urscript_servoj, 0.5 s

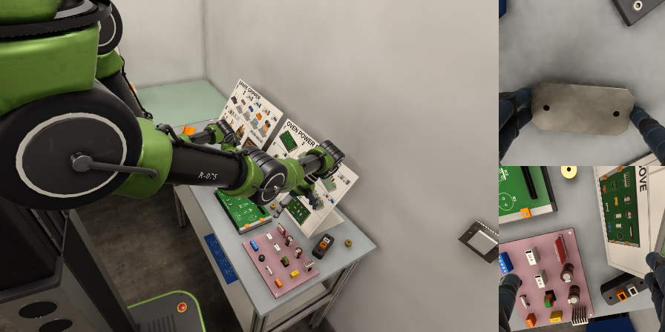R joints -21 46 32 15 -116 23, 594 9 138, 0 0 -100, 100 0 0, 126, tips 0 -75 146, 12 74 147, -12 74 147. L joints 27 7 73 -24 -48 -141, 495 465 16, -1 -1 -100, 58 82 -1, 100, tips 0 58 146, 12 -58 147, -12 -58 147. Torso joints 808. Base. Camera 162 -484 847, 33 69 -64, 92 -38 7
servoj([-0.3747, 0.8096, 0.5577, 0.2630, -2.0164, 0.4086]) # right
rq_move(0) # right
set_thumb([0.000, -0.075, 0.146]) # right
set_index([0.012, 0.074, 0.147]) # right
set_middle([-0.012, 0.074, 0.147]) # right
servoj([0.4635, 0.1297, 1.2818, -0.4243, -0.8331, -2.4549]) # left
rq_move(53) # left
set_thumb([0.000, 0.058, 0.146]) # left
set_index([0.012, -0.058, 0.147]) # left
set_middle([-0.012, -0.058, 0.147]) # left
set_torso([0.808])
set_base([0.000, 0.000, 0.0000])

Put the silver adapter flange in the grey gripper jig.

servoj([-0.3746, 0.8072, 0.5621, 0.2633, -2.0182, 0.4090]) # right
servoj([0.4646, 0.1033, 1.4512, -0.3763, -0.9665, -2.5295]) # left
rq_move(83) # left
set_thumb([0.000, 0.050, 0.147]) # left
set_index([0.012, -0.053, 0.148]) # left
set_middle([-0.012, -0.052, 0.148]) # left
